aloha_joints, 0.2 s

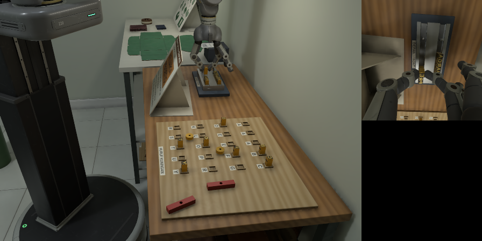R joints -47 55 8 93 -22 38 20, 409 467 923, 0 0 -100, 85 53 0, 9, tips 0 -17 175, 30 95 175, 0 15 178, -30 100 175. Torso joints 935. Base. Camera 842 -622 1372, -38 76 -53, 89 45 0
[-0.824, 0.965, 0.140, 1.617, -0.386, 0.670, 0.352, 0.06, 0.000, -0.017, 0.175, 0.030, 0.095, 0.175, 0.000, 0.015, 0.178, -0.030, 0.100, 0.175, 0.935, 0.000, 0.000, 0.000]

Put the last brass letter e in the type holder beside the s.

[-0.829, 0.970, 0.142, 1.612, -0.384, 0.666, 0.356, 0.00, 0.000, -0.007, 0.172, 0.030, 0.096, 0.175, 0.000, -0.002, 0.170, -0.030, 0.100, 0.175, 0.935, 0.000, 0.000, 0.000]
